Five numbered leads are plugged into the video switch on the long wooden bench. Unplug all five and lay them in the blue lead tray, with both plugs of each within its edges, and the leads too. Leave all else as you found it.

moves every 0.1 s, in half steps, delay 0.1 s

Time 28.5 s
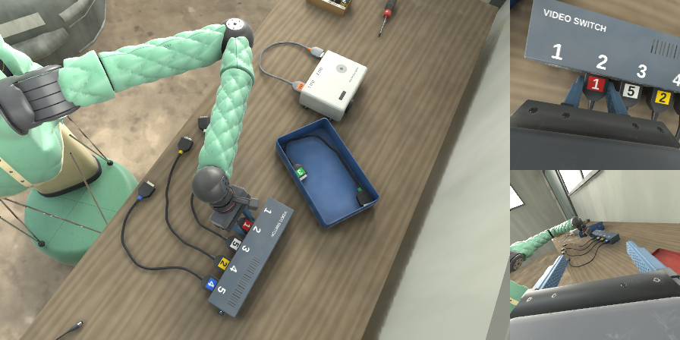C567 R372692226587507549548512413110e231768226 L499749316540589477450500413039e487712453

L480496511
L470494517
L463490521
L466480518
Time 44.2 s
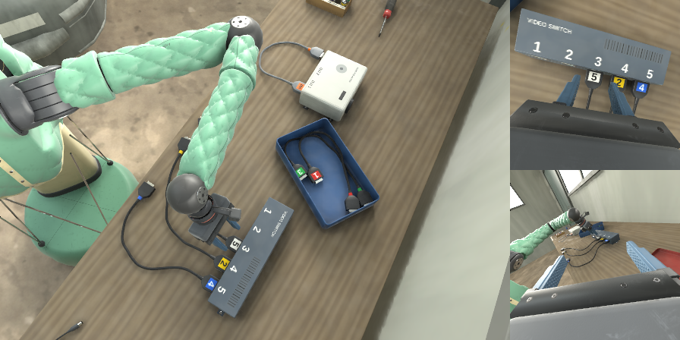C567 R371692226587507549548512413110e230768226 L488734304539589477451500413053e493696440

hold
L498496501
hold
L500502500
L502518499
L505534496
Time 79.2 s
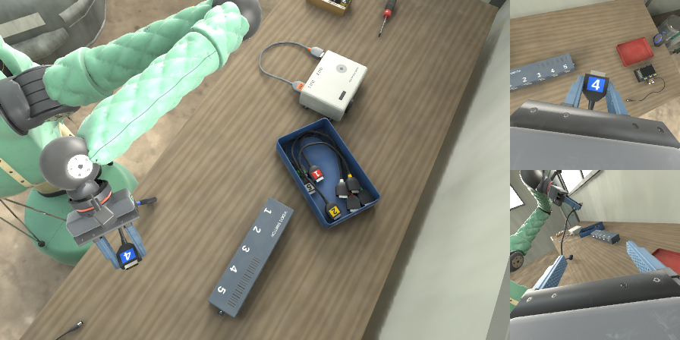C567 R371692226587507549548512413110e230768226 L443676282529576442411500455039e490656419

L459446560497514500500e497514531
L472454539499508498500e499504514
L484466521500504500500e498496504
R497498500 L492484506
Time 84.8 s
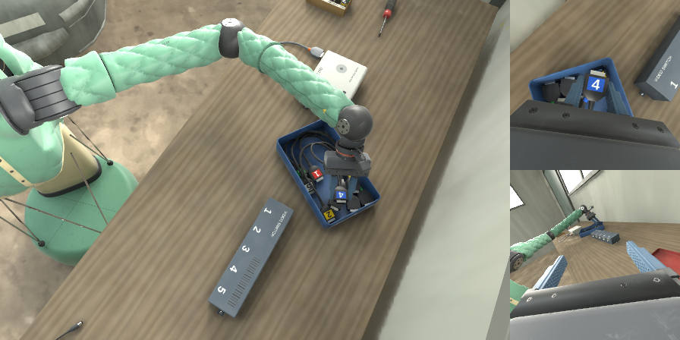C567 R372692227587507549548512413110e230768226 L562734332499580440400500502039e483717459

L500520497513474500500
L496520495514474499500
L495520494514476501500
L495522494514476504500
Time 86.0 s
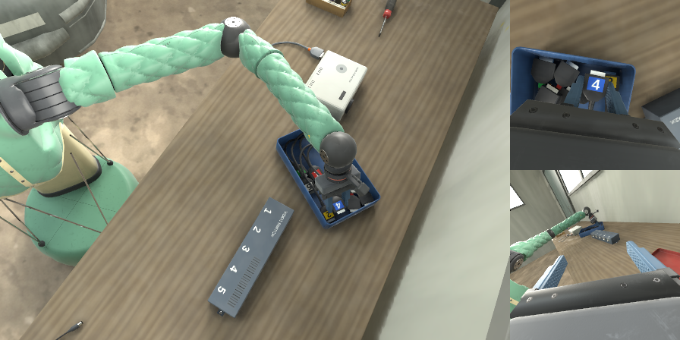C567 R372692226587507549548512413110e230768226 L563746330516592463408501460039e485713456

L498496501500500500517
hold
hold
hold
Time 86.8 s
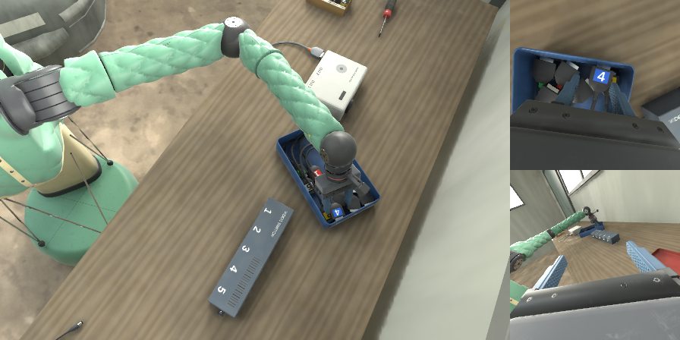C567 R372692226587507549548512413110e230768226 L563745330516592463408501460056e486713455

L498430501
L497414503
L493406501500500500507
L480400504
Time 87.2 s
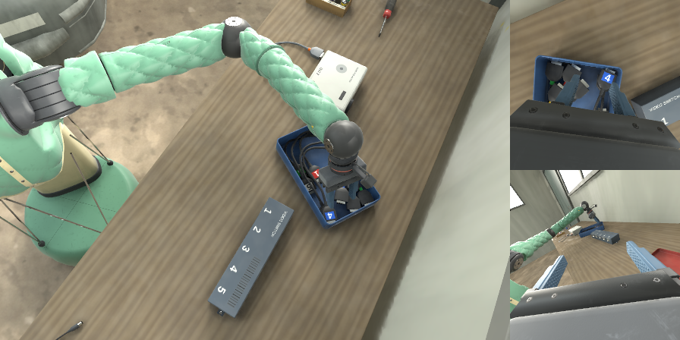C567 R372692226587507549548512413110e230768226 L563733330516592463408500460056e487711454

L461406506500500500516
L442418511
L428432513500500500506
L429446514
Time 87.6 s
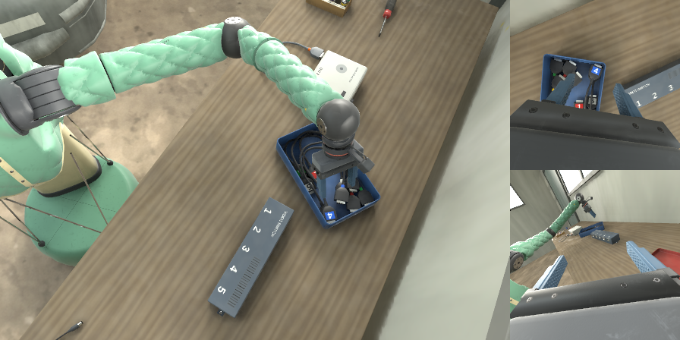C567 R372692226587507549548512413110e230768226 L556714331516591463408500460072e487710453

L435454512
L449466511
L467476507
L480486504
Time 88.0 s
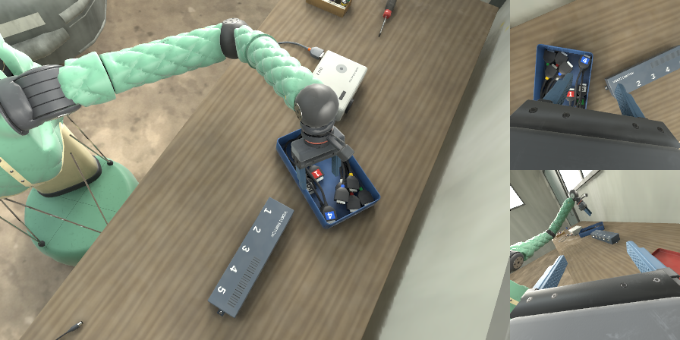C567 R372692226587507549548512413110e230768226 L543705334517591463408501460078e486713455

L490492500500500500503
hold
hold
hold
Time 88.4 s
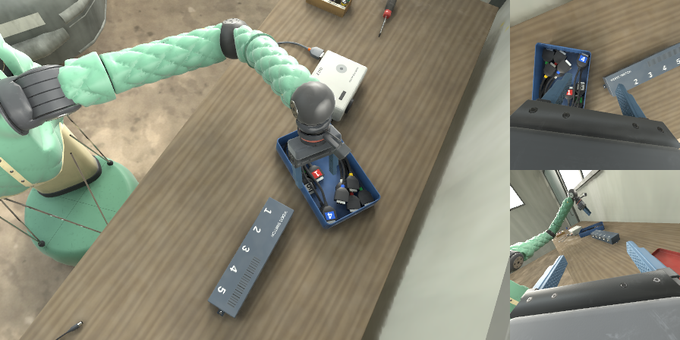C567 R372692226587507549548512413110e230768226 L541703334517591463408501460081e486714455

hold
hold
hold
hold
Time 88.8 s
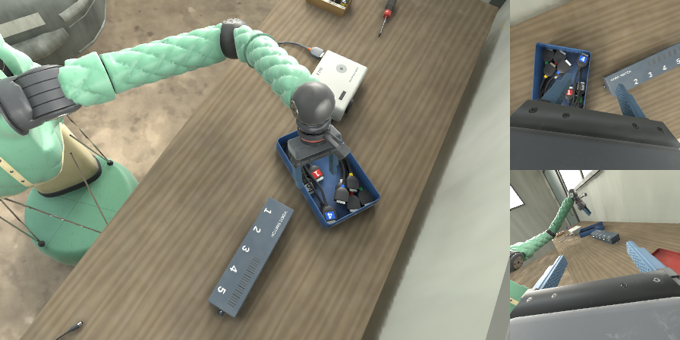C567 R372692226587507549548512413110e230768226 L541703334517591463408500460081e486714455

hold
hold
hold
hold
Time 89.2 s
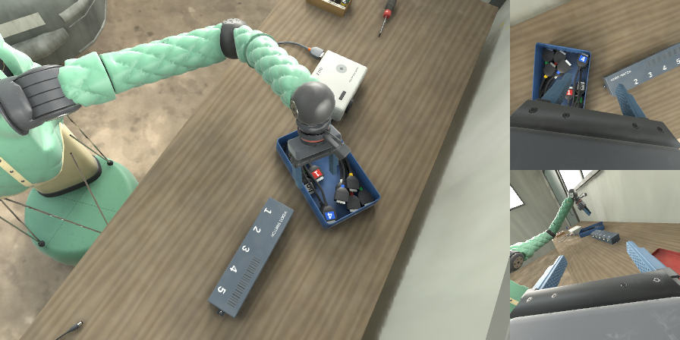C567 R372692226587507549548512413110e230768226 L541703334517591463408500460081e486714455

done
